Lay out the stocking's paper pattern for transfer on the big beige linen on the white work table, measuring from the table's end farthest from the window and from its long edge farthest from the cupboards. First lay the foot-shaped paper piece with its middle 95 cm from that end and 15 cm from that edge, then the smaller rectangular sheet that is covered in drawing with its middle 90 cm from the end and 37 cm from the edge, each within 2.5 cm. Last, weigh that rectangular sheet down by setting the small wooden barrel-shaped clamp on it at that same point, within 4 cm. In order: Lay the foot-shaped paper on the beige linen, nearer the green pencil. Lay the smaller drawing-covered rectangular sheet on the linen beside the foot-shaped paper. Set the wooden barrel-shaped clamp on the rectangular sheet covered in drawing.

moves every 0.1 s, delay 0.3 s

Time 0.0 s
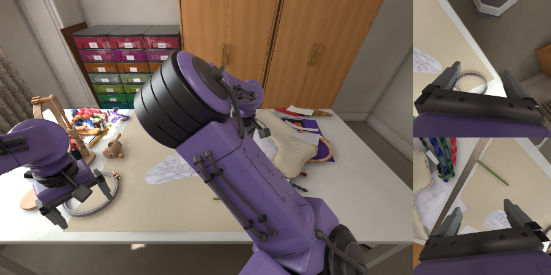C539 R528611372500600500429500429094e494523303 L426604314500600500429500429094e428520235

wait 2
R498501503502498501500
R495504508504496502500
R492507515507494503500e505497503
R488509521510492503500e508496505
R485510527513490504500e510494506
R481511533516488505500e512493507
R478510538520488505500e514492508
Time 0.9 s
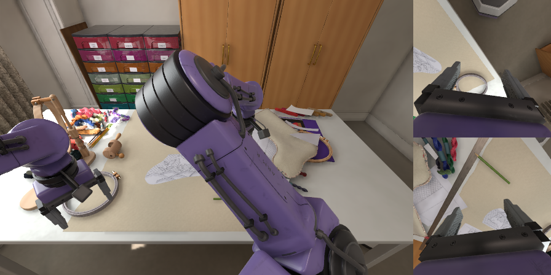C539 R527612375498600505433502426094e495522304 L426604314500600500429500429094e428520235

R475508542523489504500e516491508
R474505544525491503500e518491508
R474501544526493502500e521490509
R476497543526497500500e523490509
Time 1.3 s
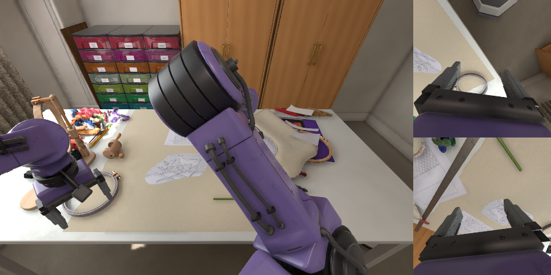C539 R520616386491597523443513419094e499520307 L426604314500600500429500429094e428520235

R479494540525501498500e525490509
R483491534523505495500e526490510
R488491525518508493500e527491510
R492492514513511491500e528491509
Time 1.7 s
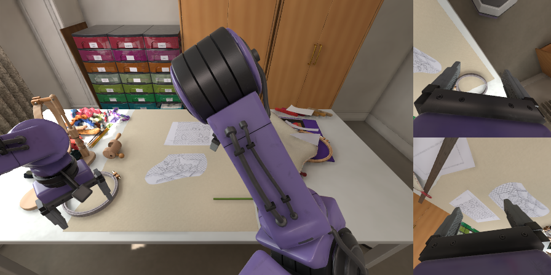C539 R512617401487586549448536422094e506517310 L426604314500600500429500429094e428520235

R495494503506514490500e529493509
R494495492500515490500e528494509
R488495484493516493500e526496509
R476494479489515499500e524498510
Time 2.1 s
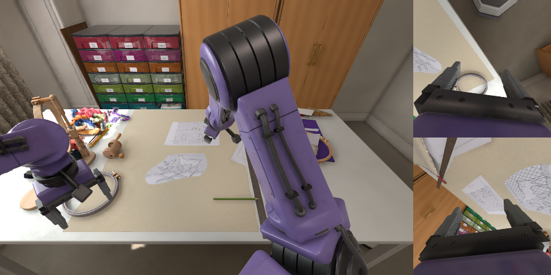C539 R507614409501574567445556438094e516514313 L426604314500600500429500429094e428520235

R462490479486515507500e522500511
R452485479484514513500e519502511
R446481480483513517500e516503511
R445478479483510519500e515503510
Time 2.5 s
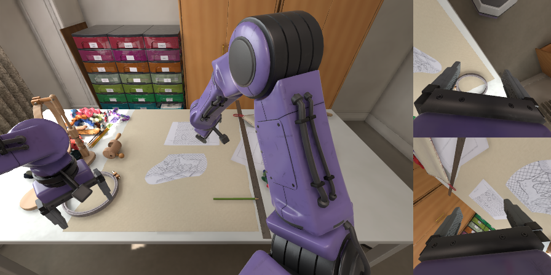C539 R502612404515579560438555443094e524513316 L426604314500600500429500429094e428520235

R447476478483508519500e513503509
R452475478484505518500e512503508
R459476480485503516500e510503507
R466478483488502513500
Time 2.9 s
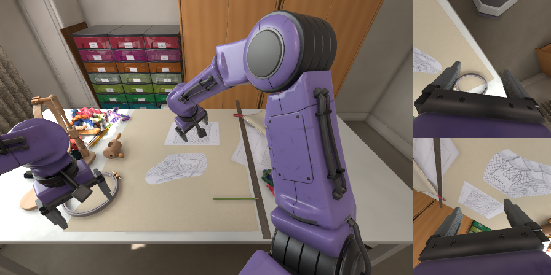C539 R485606397506591542422531445094e529514319 L426604314500600500429500429094e428520235

R474482486490501510500
R482487490493500507500
R491492494
R496497498499500502500
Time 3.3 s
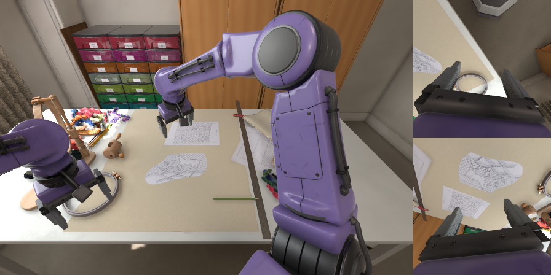C539 R471598391491596526417507445094e531515321 L426604314500600500429500429094e428520235

hold
R500500500
hold
hold
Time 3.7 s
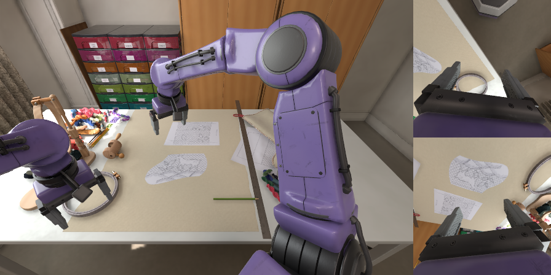C539 R467595389486597522417500445094e532515322 L426604314500600500429500429094e428520235

hold
R500500500500500500460 L500478500
R500500500500500500460 L500456500
R500500500500500500460 L500437500
R500499499500500500460 L501434499
R500499499500500500467 L500434499
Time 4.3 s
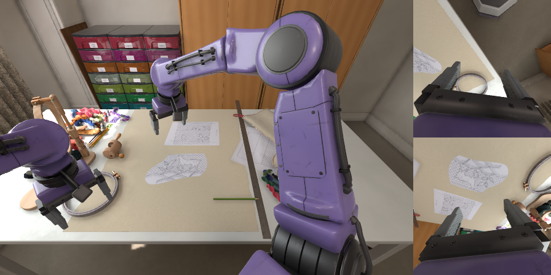C539 R467595389486597522417500445073e532515321 L426601314500600500429500429094e429519233

R500500500 L500438500
L500456500
hold
hold
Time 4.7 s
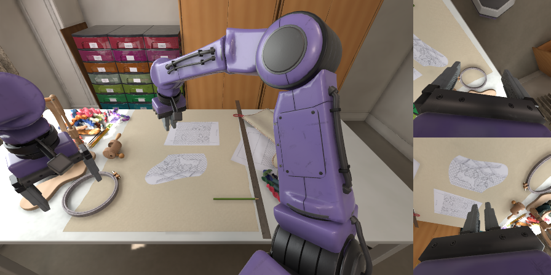C539 R467595389486597522417500445016e532515322 L426579314500600500429500429094e432515230

hold
hold
hold
hold
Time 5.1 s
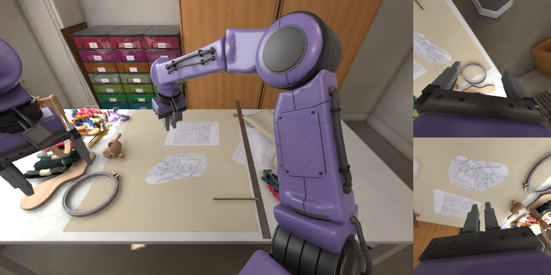C539 R467595389486597522417500445016e532515322 L426571314500600500429500429094e433515230

R500502499e500503500 L500502500e496504500
R500508500e500508500 L500507500e496509500
R500515500e500515500 L500514500e497516500
R500521500e500521500 L500522500e500521500
R500527500e500525500 L500528500e500525500
R500531500e499527501 L500531500e500526500
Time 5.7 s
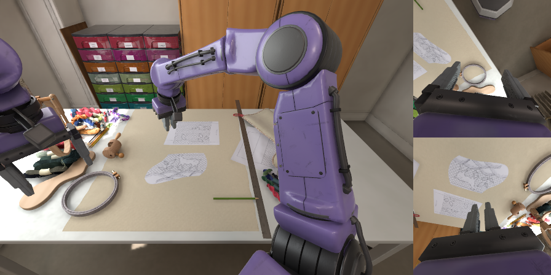C539 R467596389486597522417500445016e532515322 L426571314500600500429500429094e432515230

R500531500e499527501 L500531500e499526500
R500527500e500526500 L500527500e500526500
R500525500e500526500 L500526500e500526500
R500525500e500526500 L500525499e500526500
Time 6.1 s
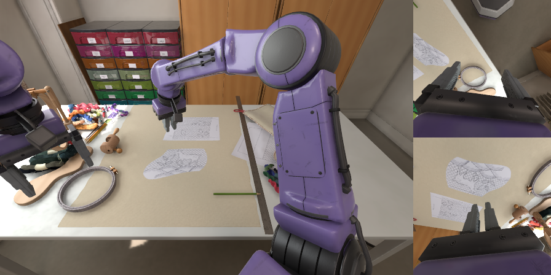C539 R467597389486597522417500445016e532515322 L426572314500600500429500429094e432515230

R500526499e500526500 L500527499e500526500
R500526500e500526500 L500526500e500526500
R500526500e500526500 L500526500e500526500
R500525500e500526500 L500525500e500526500
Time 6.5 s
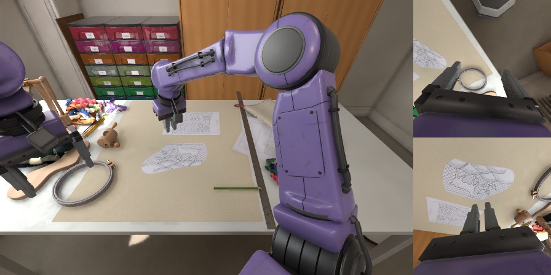C539 R467597389486597522417500445016e532515322 L426572314500600500429500429094e432515230

R500526500e500526500 L500525500e500526500
R500526499e500526500 L500526500e500526500
R500526500e500526500 L500526500e500526500
R500525500e500526500 L500526500e500526500
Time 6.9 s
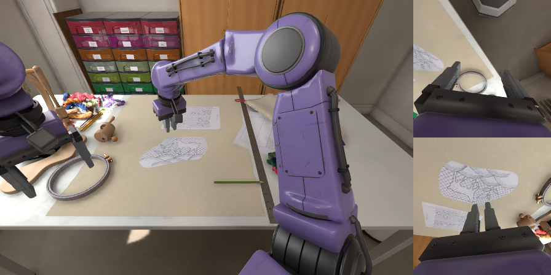C539 R467597389486597522417500445016e532515322 L426572314500600500429500429094e432515230

R500525500e500526500 L500525499e500526500
R500525500e500526499 L500525499e500526500
R500526499e500526499 L500525499e500526500
R500525500e500526500 L500525500e500526500
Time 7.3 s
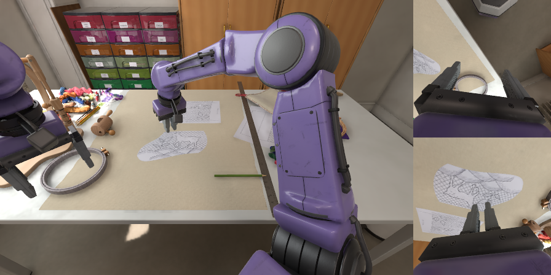C539 R467597389486597522417500445016e532515322 L426572314500600500429500429094e432515230

R500522500e501525499 L500523500e500526500
R500517500e502523499 L500518500e501524500
R500511500e501516499 L500511500e501517500
hold
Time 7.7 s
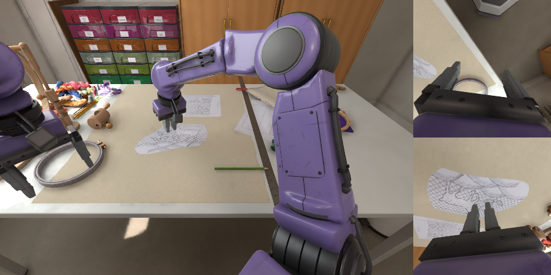C539 R467596389486597522417500445016e532514322 L426572314500600500429500429094e432514230

hold
hold
hold
R499509499
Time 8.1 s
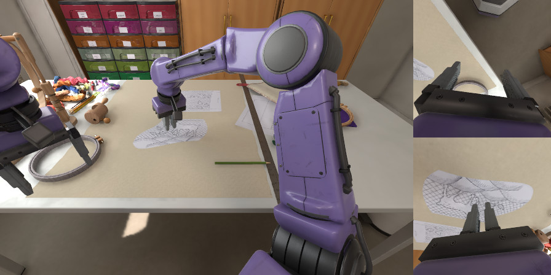C539 R467595389486597522417500445016e532515322 L426570314500600500429500429094e432515230

R499517499
R499523499
R499522500500499501500
R500518500
R500513499
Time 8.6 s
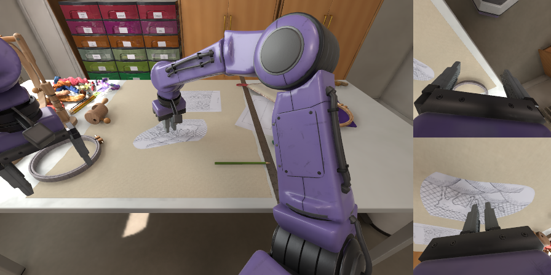C539 R467599389486597522417500445016e531516322 L426570314500600500429500429094e432515230

R500508499
hold
hold
hold
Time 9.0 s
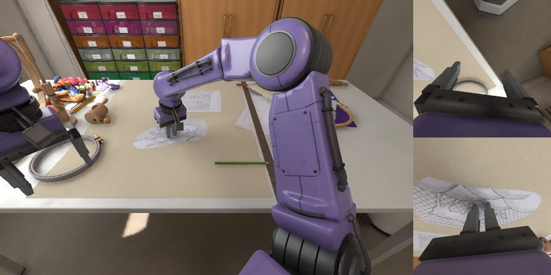C539 R467604389485596522417500444016e531517324 L426570314500600500429500429094e432515230

R500503500
R500501498
R499501487
R498501473
R498501462
R497501458
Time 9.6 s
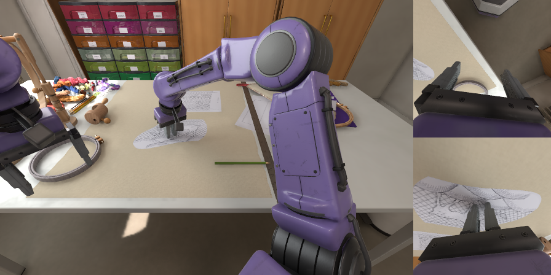C539 R467604388485596522417500444016e531516323 L426571314500600500429500429094e432515230

R497501458
R497501459
R498501459
R498501459
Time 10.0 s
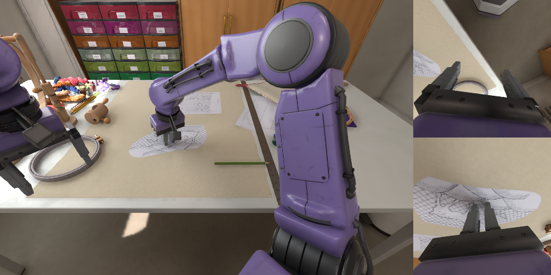C539 R466604375485596522417500444016e531511316 L426570314500600500429500429094e432515230

R497501459
R497501459
R497501459e502492479
R497501461
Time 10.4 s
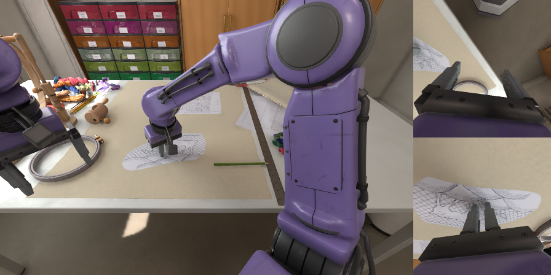C539 R465604361485596522417500444016e531507307 L426570314500600500429500429094e432515230

R498501472
R499501485
hold
R500501500499500500500
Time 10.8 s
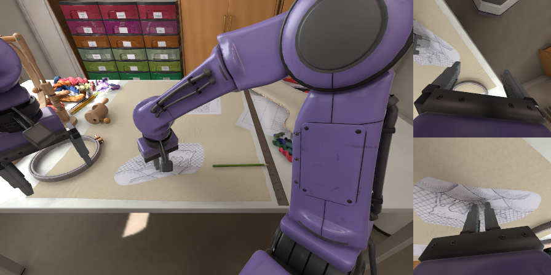C539 R464604348485596522417500444016e532504300 L426570314500600500429500429094e432515230

R500501500
R500500500
R500493500e509501508
R500485503e523505520
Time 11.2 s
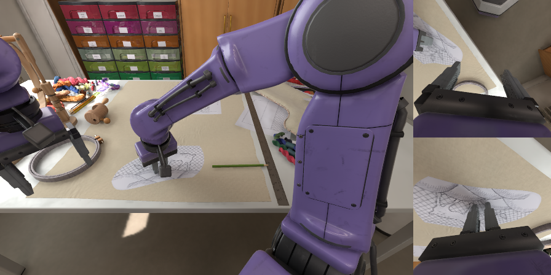C539 R464604347485596522417500444016e532504299 L426570314500600500429500429094e432515230

R501478513500501500500e527507524
R504479526501502501500e521507521
R507485542502503501500e510507519
R509493554503504501500e503509521
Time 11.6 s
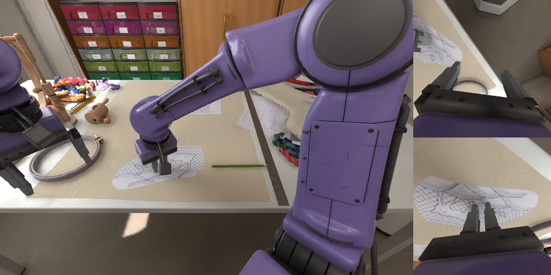C539 R464600348485597521417500444016e538505304 L426570314500600500429500429094e432515230

R511498562504505501500e500511524
R512501565504505502500
R512501566504505502500
R512501565504505502500
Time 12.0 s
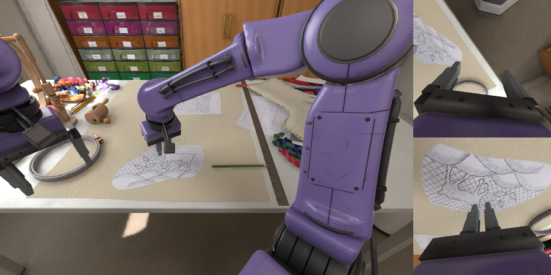C539 R467596364485596524415500448016e540508311 L426571314500600500429500429094e432515230

R512500565504505502500
R512500566504505502500
R512500566504505502500
R512500566505505502500e494525528
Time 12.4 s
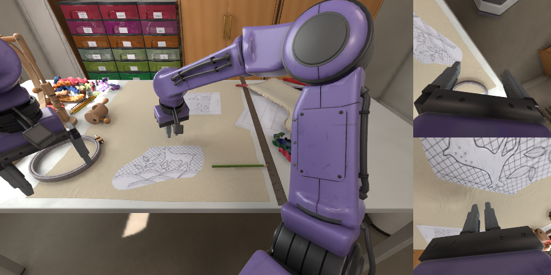C539 R471597386484595529412500453016e539513320 L426571314500600500429500429094e432515230

R511500565505505502500
R511500565505504502500
R511500566504504502500
R511500566504504502500
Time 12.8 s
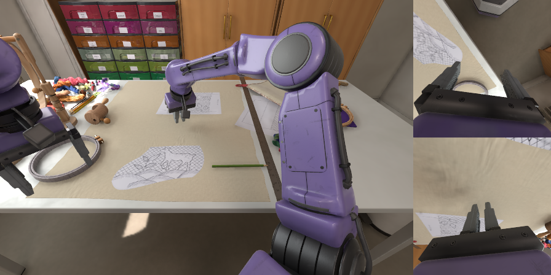C539 R475596408484593534409500458016e537521330 L426570314500600500429500429094e432515230

R511500566504505502500
R510500562504505502500
R507500544
R503500523
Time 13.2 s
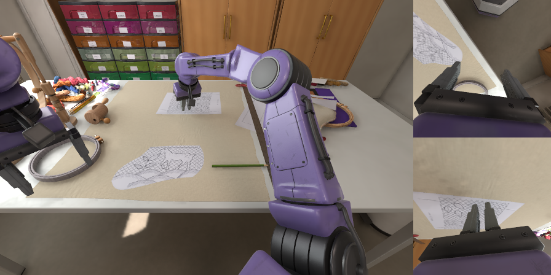C539 R479597430484591538407500463016e532534339 L426570314500600500429500429094e432515230

R500499507502500500500
hold
hold
R499504493497500499500
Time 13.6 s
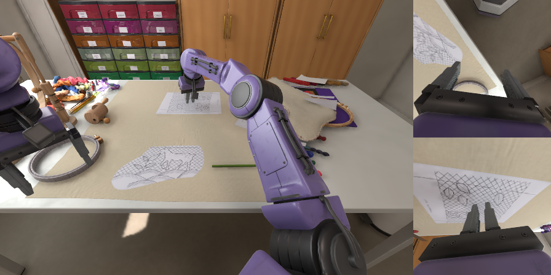C539 R481597441485590540406499465016e526544344 L426570314500600500429500429094e432515230

R500508487494500498500
R500512484493499498500
R501514486495499498500
R501516491
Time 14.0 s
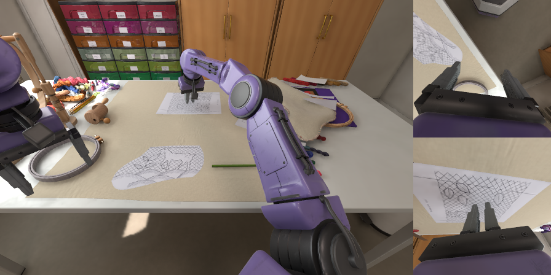C539 R481598440486591538406500465016e526544343 L426570314500600500429500429094e432515230

R500514496498500499500
R500509499
hold
hold
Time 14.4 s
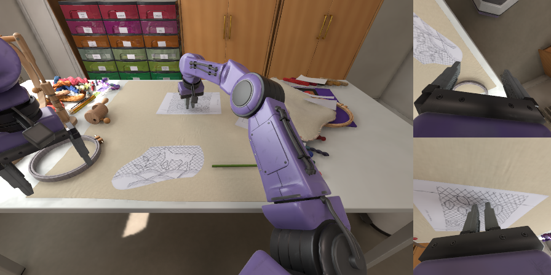C539 R481603436487593534406500465016e527543343 L426570314500600500429500429094e432515230

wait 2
R500501498
R499501486
R498501473
R498501461
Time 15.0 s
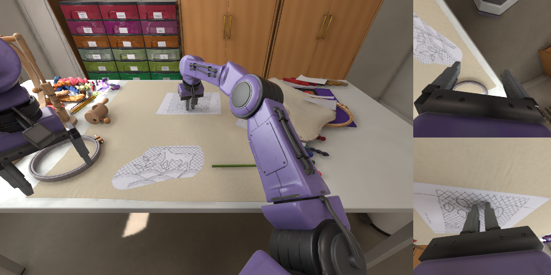C539 R481603436487593533406500465016e527544344 L426570314500600500429500429094e432515230

R498501457e522465482
R498501457
R498501457
R498501458
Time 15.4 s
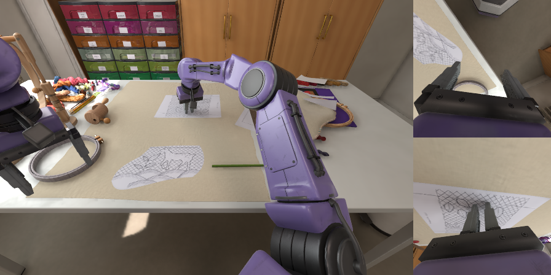C539 R481603426487593534406500465016e533533339 L426570314500600500429500429094e432515230

R498501457
R498501457
R498501458
R498501457
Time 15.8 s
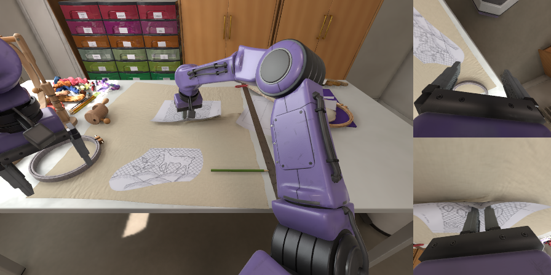C539 R480603410487593534406500465016e537524332 L426571314500600500429500429094e432515230

R498501460
R499501471
hold
hold
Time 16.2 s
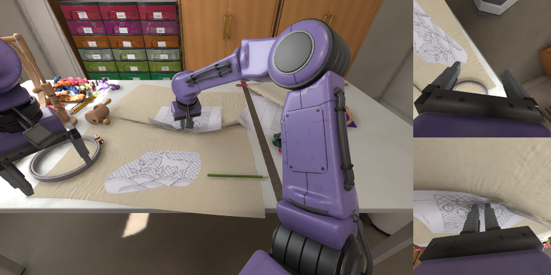C539 R479603397487593534406500465016e539516324 L426571314500600500429500429094e432515230

hold
hold
hold
hold
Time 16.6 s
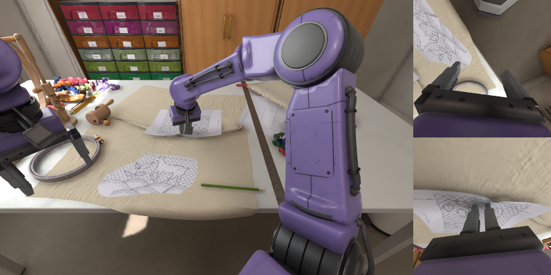C539 R479603393487593534406500465016e539514322 L426571314500600500429500429094e432515230

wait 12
R500501509
R501502519
R501502529
R502502535
R502501538e498520522
R502501539e498522522
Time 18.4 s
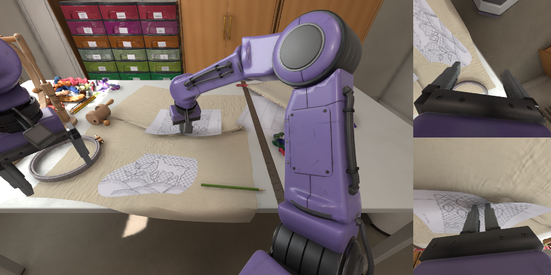C539 R479603397487593533406500465016e538517325 L426571314500600500429500429094e432515230

R502501540
R502501539
R502502539
R502502537
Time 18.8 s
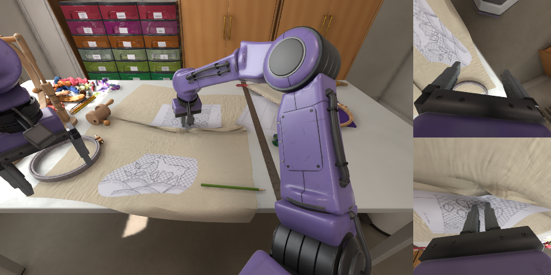C539 R480603409487594533406500465016e538523332 L426571314500600500429500429094e432515230

R502502527
hold
hold
hold
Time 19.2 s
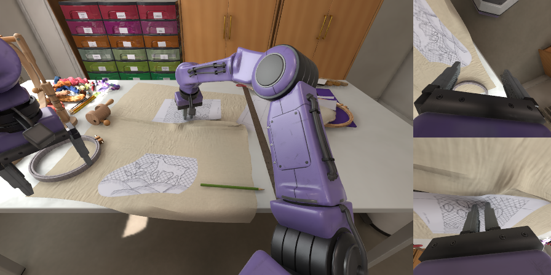C539 R481603421487594533406500465016e534531338 L426570314500600500429500429094e432515230

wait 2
R500500502
R500492502
R501483502
R507474502501501500500
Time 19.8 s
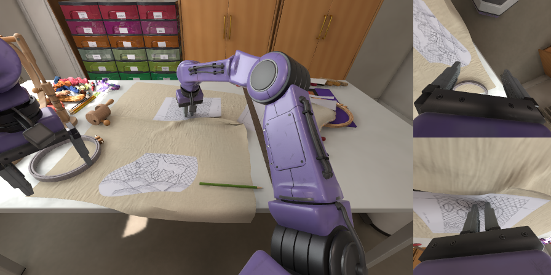C539 R481603423487593533406500465016e534531338 L426570314500600500429500429094e432515230

R517472504501503501500
R535479507501506501500
R550490511501509501500
R561497513502510500500e533496496
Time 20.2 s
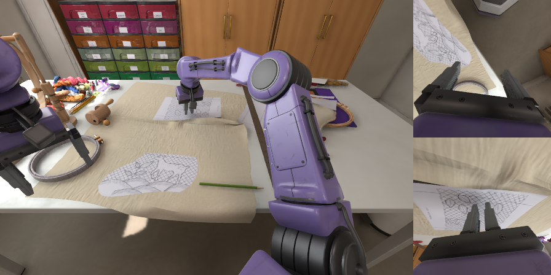C539 R482598424487593534406500465016e536529336 L426571314500600500429500429094e432515230

R565500514502511500500
R566500514502511500500
R565501514502511500500
R562504514502511500500
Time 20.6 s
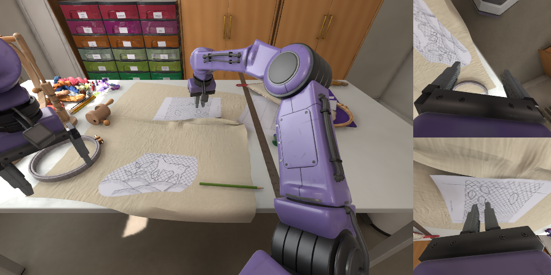C539 R498594427490593536403499474016e546527335 L426570314500600500429500429094e432515230

R556507512502510500500
R541515509501507500500
R525521505501504499500
R510524502e505507505
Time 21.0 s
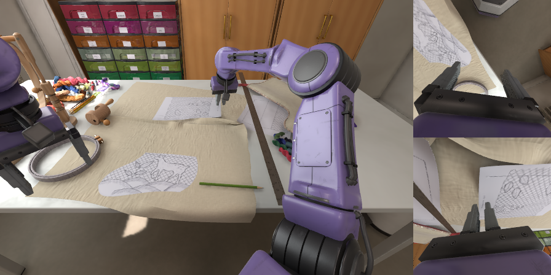C539 R520594432494592539401499487016e555528334 L426570314500600500429500429094e432515230

R503522502
R499514510503500500500
R496507520506500501500
R494502528509500501500
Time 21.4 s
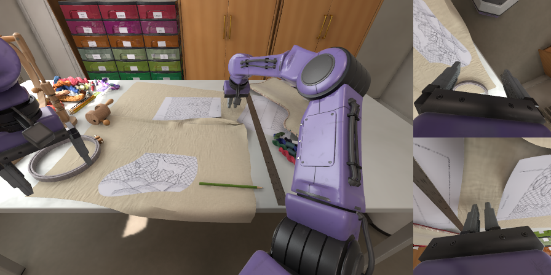C539 R529601434496591541400500492016e557530335 L426570314500600500429500429094e432515230

R493502532510500501500
R494502533510499501500
R494502532510499501500
R494502532510499501500
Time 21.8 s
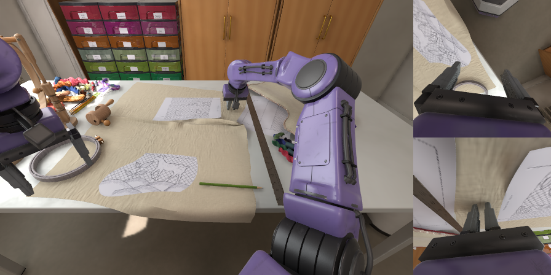C539 R528603441496588547400500492016e555534338 L426571314500600500429500429094e432515230

R494502532511500501500
R494502532511499501500
R494502533511499501500
R494502533510499501500
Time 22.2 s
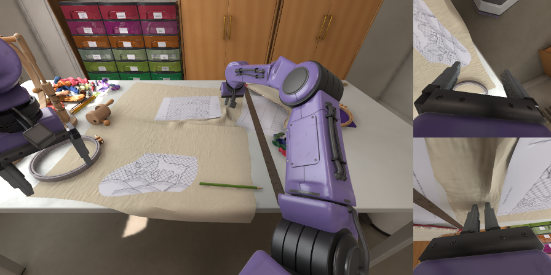C539 R526603451495582556400500491016e551539342 L426571314500600500429500429094e432515230

R494502533510500501500
R493502532510500501500
R493502530510500501500
R495502522
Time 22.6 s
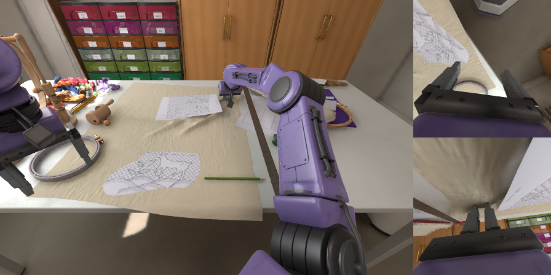C539 R523602463493574567400500490016e546546346 L426570314500600500429500429094e432515230

R498503512504499500500
hold
hold
hold
